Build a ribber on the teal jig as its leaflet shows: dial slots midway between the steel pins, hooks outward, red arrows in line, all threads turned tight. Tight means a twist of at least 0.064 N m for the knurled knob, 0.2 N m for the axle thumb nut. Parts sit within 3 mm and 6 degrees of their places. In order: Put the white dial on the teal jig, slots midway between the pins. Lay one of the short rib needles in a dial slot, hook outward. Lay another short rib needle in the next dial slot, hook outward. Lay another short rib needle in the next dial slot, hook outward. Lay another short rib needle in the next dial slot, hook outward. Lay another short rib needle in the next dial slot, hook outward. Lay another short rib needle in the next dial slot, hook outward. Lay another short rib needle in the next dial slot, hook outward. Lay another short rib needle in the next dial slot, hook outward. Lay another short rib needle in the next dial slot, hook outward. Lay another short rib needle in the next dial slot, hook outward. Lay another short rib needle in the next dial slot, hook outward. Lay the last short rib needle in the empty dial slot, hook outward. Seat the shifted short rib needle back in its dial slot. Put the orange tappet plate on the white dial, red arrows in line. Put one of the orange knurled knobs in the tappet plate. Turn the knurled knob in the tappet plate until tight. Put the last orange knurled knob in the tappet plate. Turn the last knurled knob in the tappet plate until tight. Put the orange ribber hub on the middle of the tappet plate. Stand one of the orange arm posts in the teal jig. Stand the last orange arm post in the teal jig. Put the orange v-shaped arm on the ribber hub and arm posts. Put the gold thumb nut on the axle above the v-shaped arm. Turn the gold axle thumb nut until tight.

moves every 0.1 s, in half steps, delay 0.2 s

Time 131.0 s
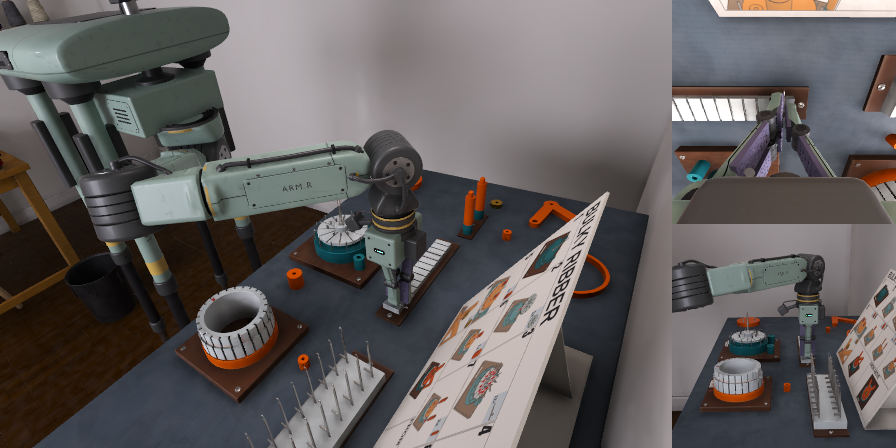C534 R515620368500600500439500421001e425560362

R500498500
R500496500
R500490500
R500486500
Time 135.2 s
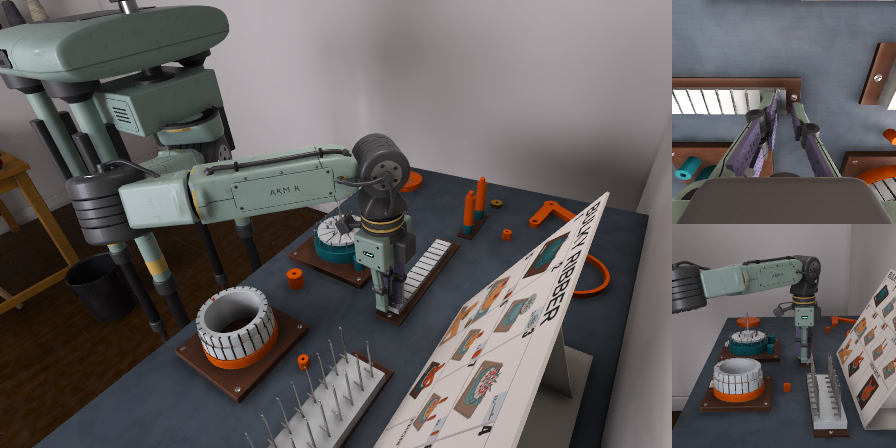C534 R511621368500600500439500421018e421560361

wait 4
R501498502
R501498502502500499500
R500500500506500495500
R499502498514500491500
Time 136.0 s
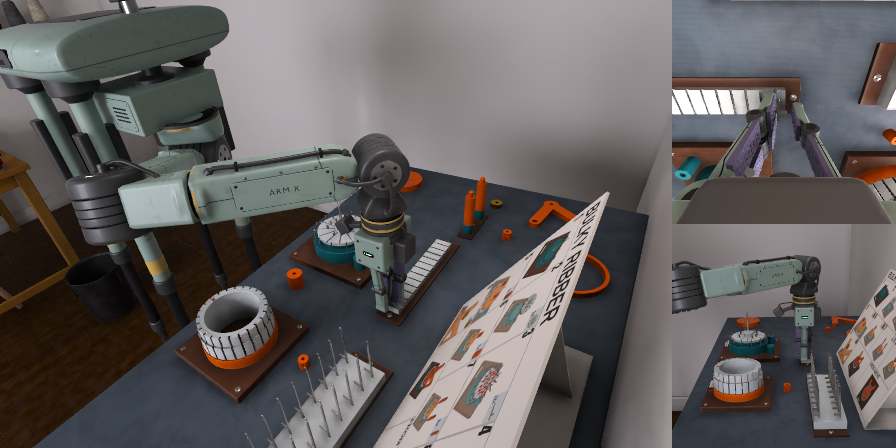C534 R511620368500600500439500421018e420561361

R499502498516500488500
R499500498516500488500
R499500498516500488500e471524496
R499502498516500488500
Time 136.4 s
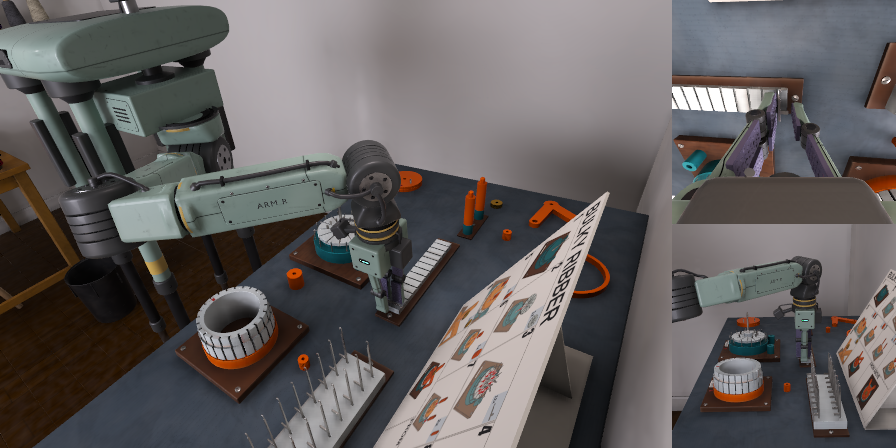C534 R511621367508599510440513421018e415566360

R499502498516500488500
R499500498518500487500
R498502496516500488500
R499502498516500488500
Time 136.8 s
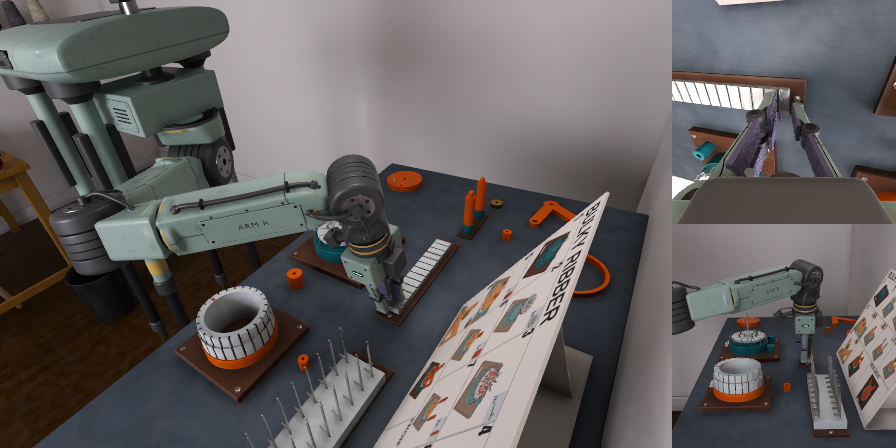C534 R511621367517596522442528424018e410572359

R500502500516500488500
R499500498516500488500
hold
hold
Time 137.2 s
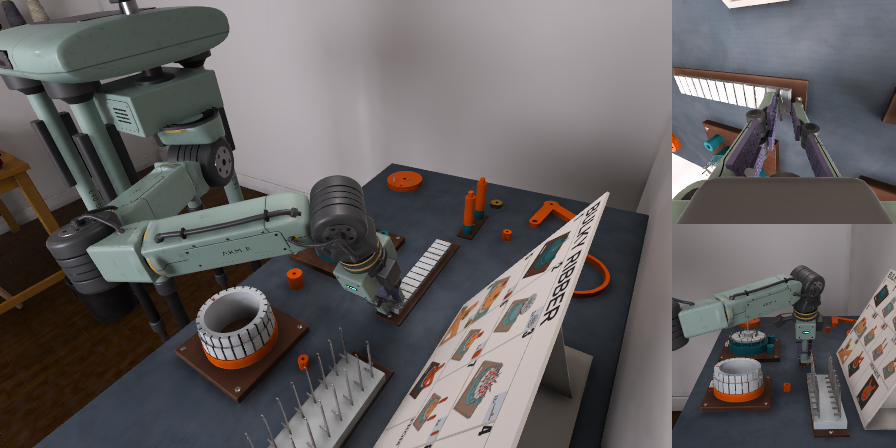C534 R510621367525592532444540427018e407578359

R499500503500500500500
R498500501
hold
hold
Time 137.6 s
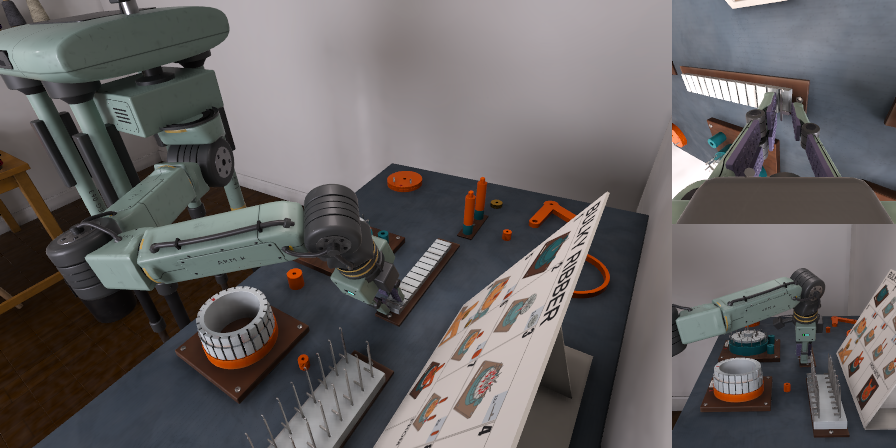C534 R510621367526590534445543428018e406580359

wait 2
R501500502
R504500503e498490501
R504500503e504492500
R501498502
R501498502
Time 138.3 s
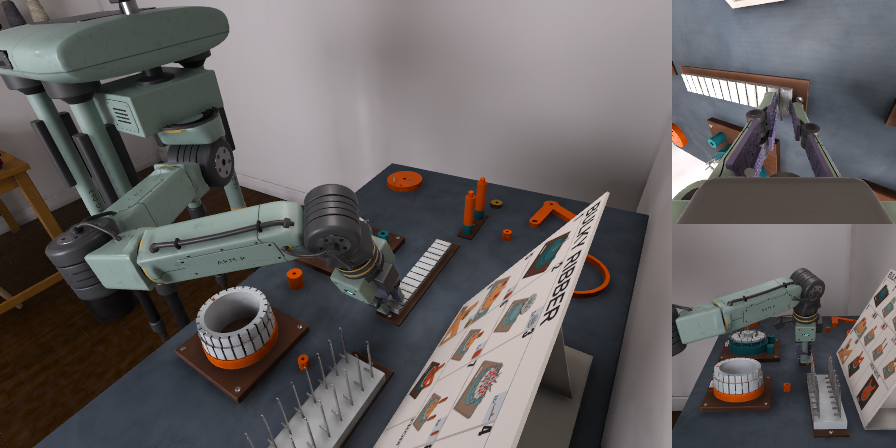C534 R510621367526590534445543428018e406579359

R501496502
R501496502
R501496502
R500496500
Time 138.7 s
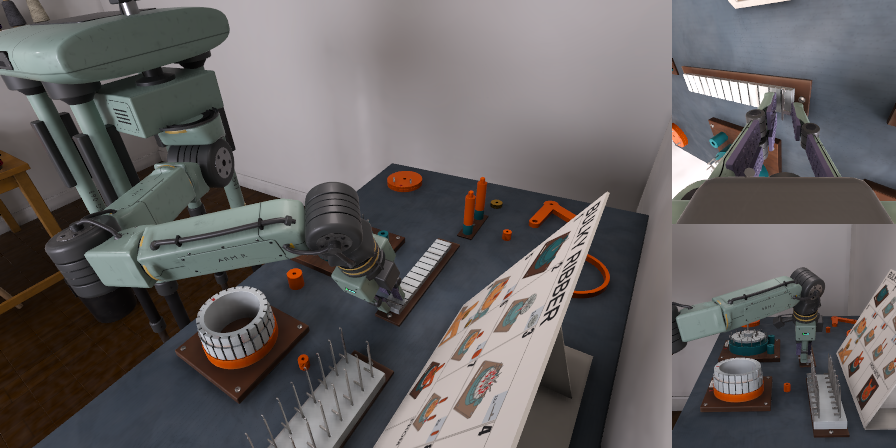C534 R511620368526590534445543428018e406579359

R501496502
R503496501
R504496503
hold
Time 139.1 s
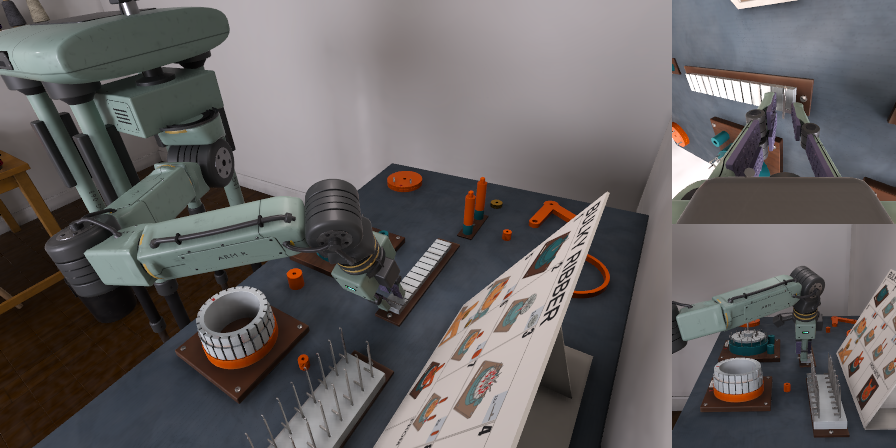C534 R511620368526590534445543428018e406579359

hold
hold
R500500500494500505500
R502500499487500511500
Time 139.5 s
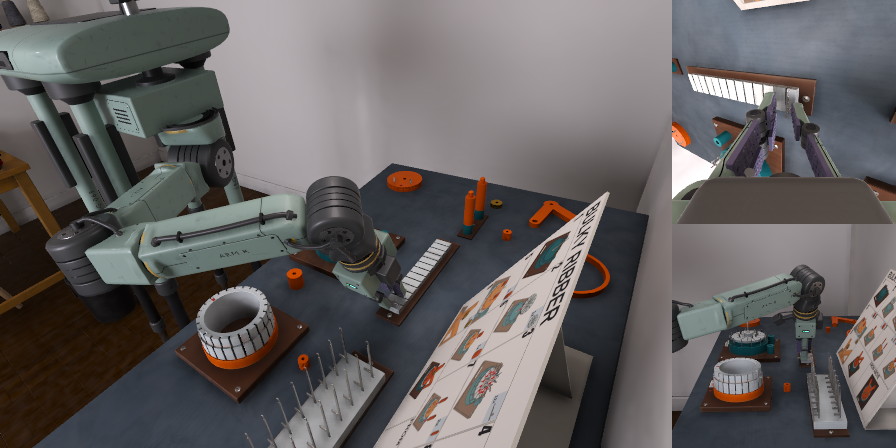C534 R511619368526590534445543428018e407579359

R503500501484500512500
R502502499484500512500
R501502497484500512500
R502500499484500512500e522462505
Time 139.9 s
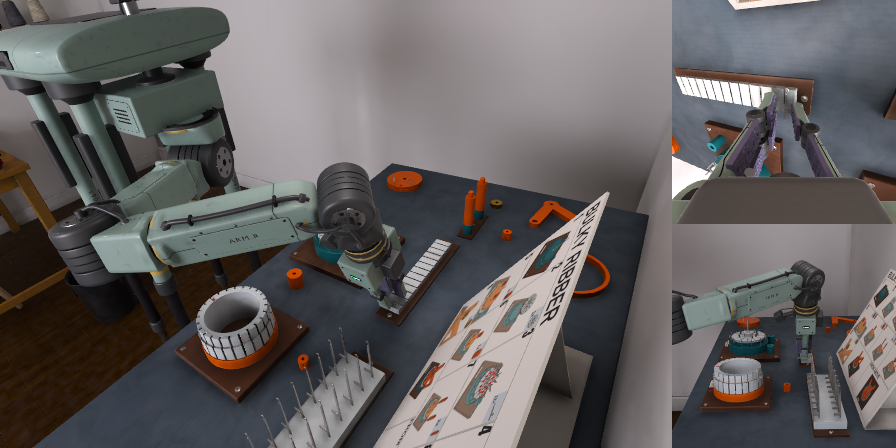C534 R512619368519595525442531425018e411573359

R499500498482500513500
R498500501484500512500
R500502500484500512500
R502502499484500512500
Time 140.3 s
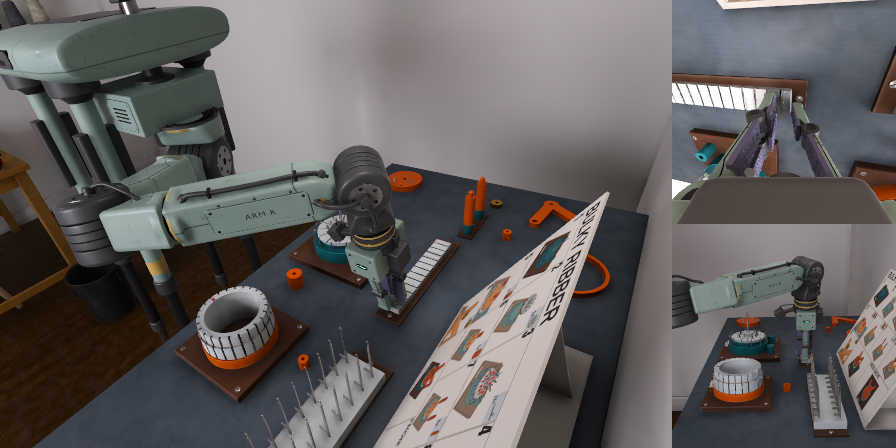C534 R511620368510599513440517422018e415566360

R500502500484500512500
R500500500485500510500
R500500500490500507500
hold
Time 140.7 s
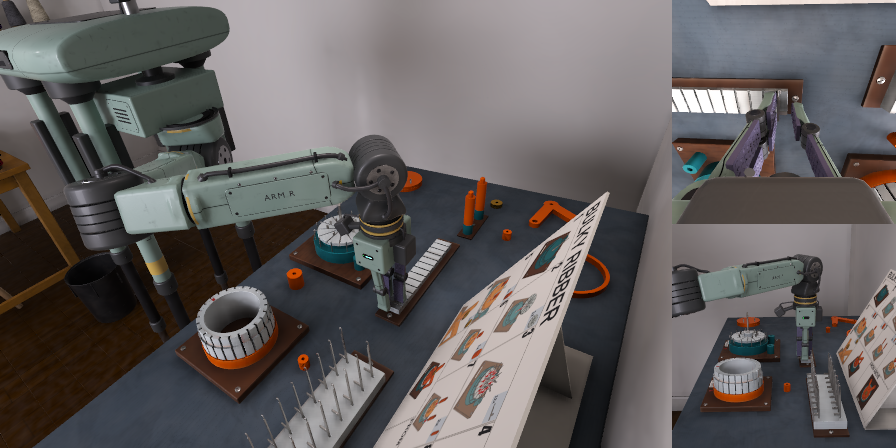C534 R512620368502600503439504421018e419562361

hold
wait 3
R500502500
hold
R500504500
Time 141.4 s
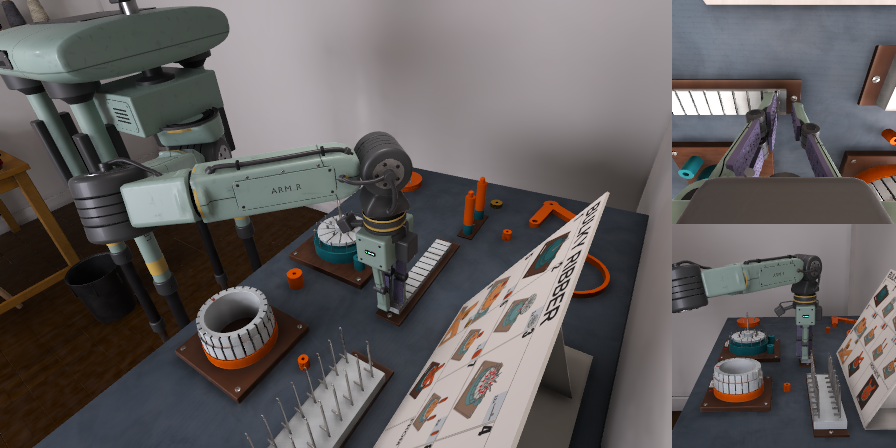C534 R512620368500600500439500421018e421560362

hold
hold
hold
hold
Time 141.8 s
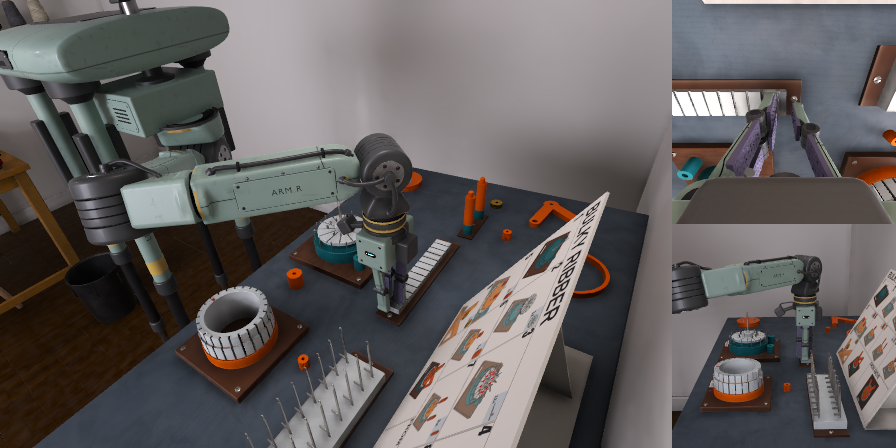C534 R512621368500600500439500421018e421561361

hold
hold
R500502500
hold
hold
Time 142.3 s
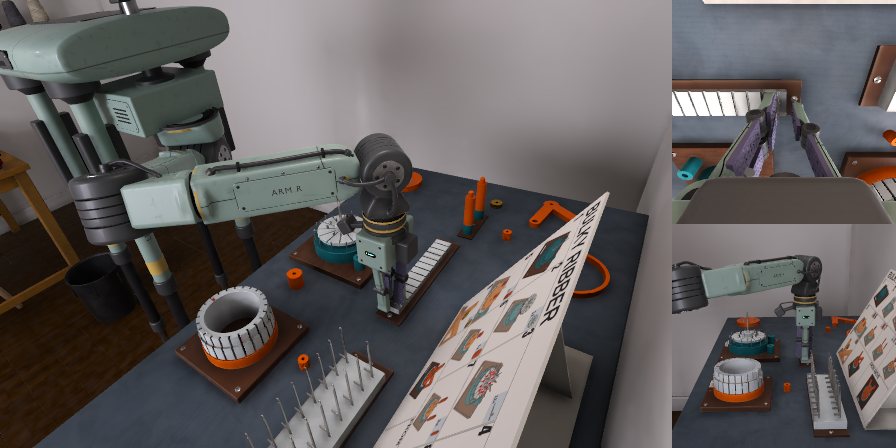C534 R512620368500600500439500421018e421561361

hold
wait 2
R500500500500496500500
R499500498500494500500
R498500496
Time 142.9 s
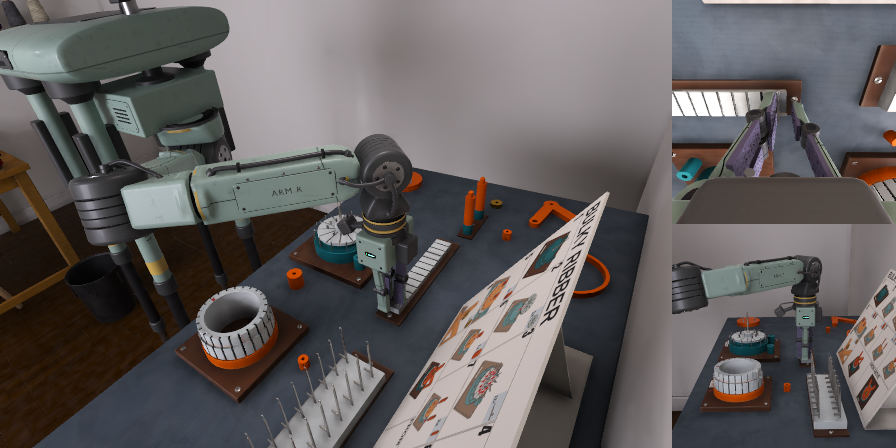C534 R512621368500600500439500421018e421561361

R496500497500498500500
hold
hold
R502498499
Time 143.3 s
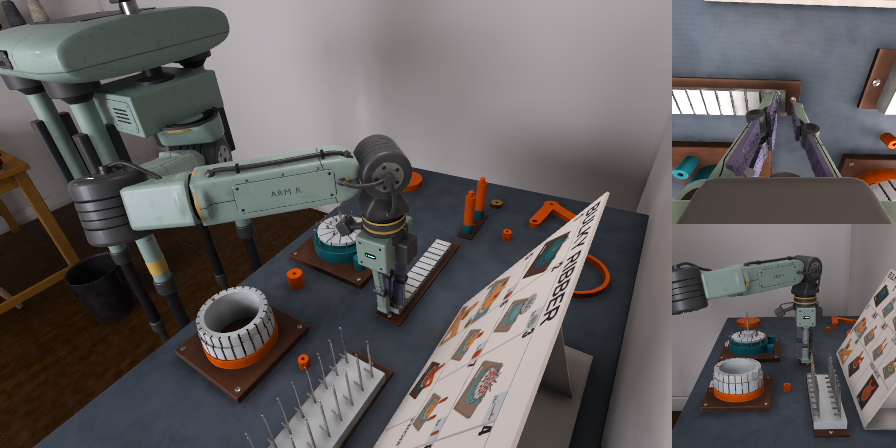C534 R511621367500600500442500419018e421561361

R501496502
R499496503506504495500e486502498
R495498503514506489500
R493500499520504486500
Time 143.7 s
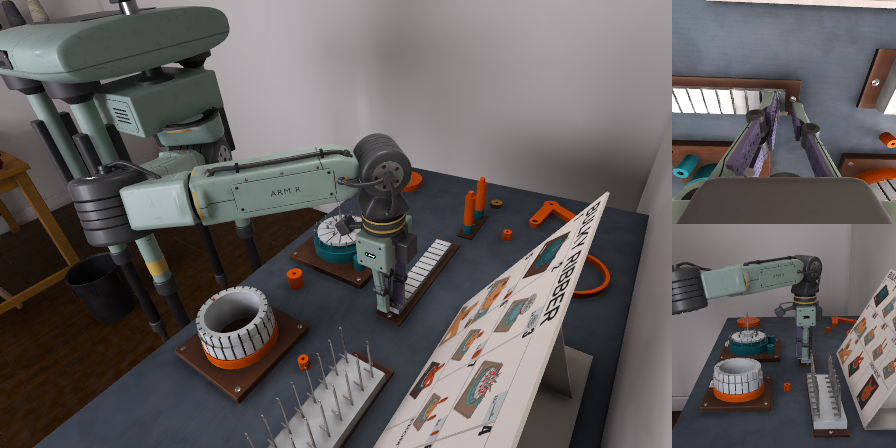C534 R511620368502600502441502419018e420561361

R496500497520502486500
R498500496520500486500
R498500496519500484500
R496500497515502480500e453532499
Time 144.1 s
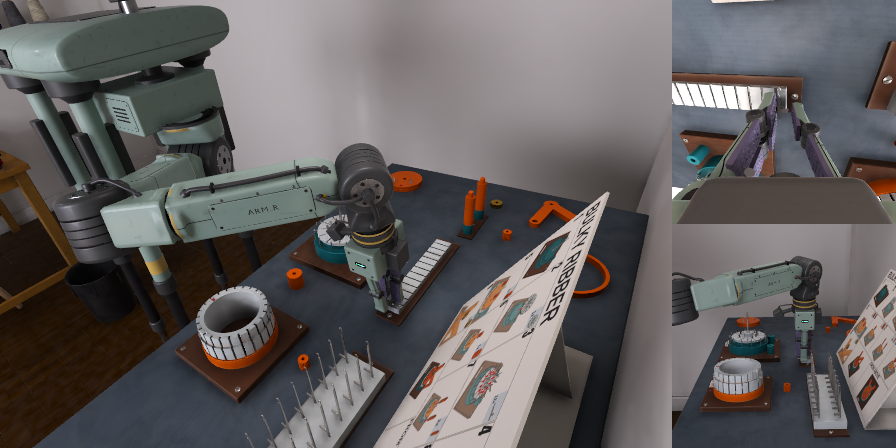C534 R510620367512598515440519422018e413568360

R495500498510504475500
R496500500508506471500
R497500499508508471500
R496500497509508473500
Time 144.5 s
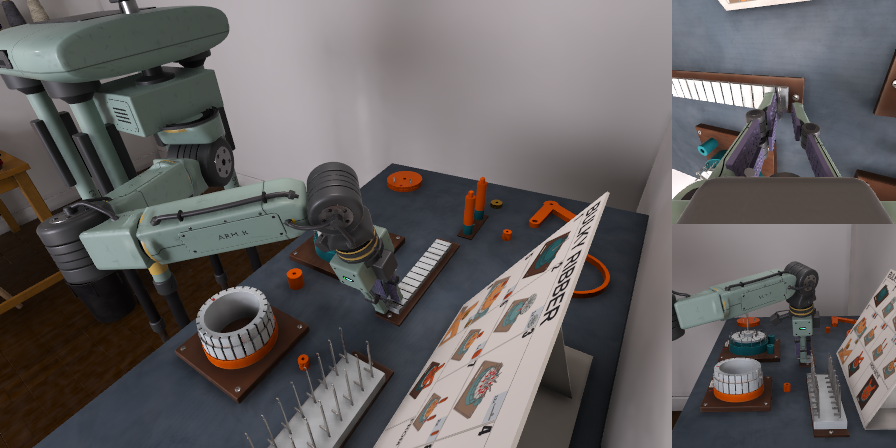C534 R509620367529593523443536426018e402576360

R495500498509508473500
R495502498509508473500
R495502498511510472500e446550517
R497502499511510472500
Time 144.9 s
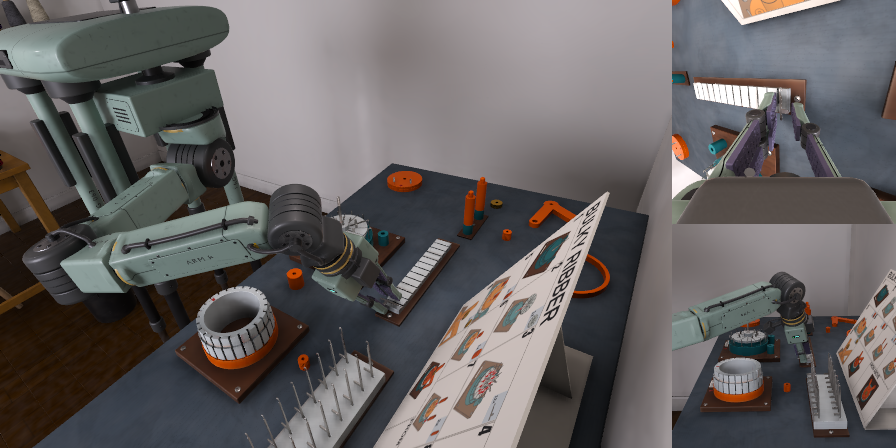C534 R509620366545585526447550431018e394583361

R497502499509510473500
R497500499513510476500
R496500497515508480500
R496502497516504483500
